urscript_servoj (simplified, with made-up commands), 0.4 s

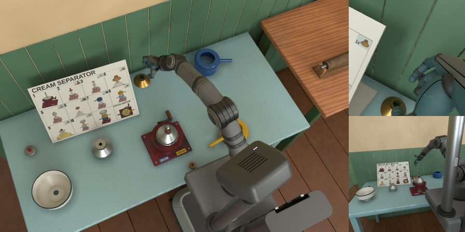R joints -15 37 -10 77 39 30 -9, 641 160 931, 0 42 -91, 100 -2 -1, 28, tips 13 11 91, 13 67 92, 5 37 62. Torso joints 481. Base. Camera -134 460 2266, 36 -22 -91, -42 -91 5
servoj([-0.2705, 0.6434, -0.1750, 1.3512, 0.6892, 0.5189, -0.1624])
rq_move(166)
set_thumb([0.013, 0.011, 0.091])
set_index([0.013, 0.067, 0.092])
set_middle([0.005, 0.037, 0.062])
set_torso([0.481])
set_base([0.000, 0.000, 0.0000])

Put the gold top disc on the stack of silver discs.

servoj([-0.3073, 1.0455, -0.2764, 0.9769, 0.6589, 0.4425, 0.0720])
rq_move(165)
set_index([0.013, 0.068, 0.092])
set_base([0.000, 0.000, 0.0001])
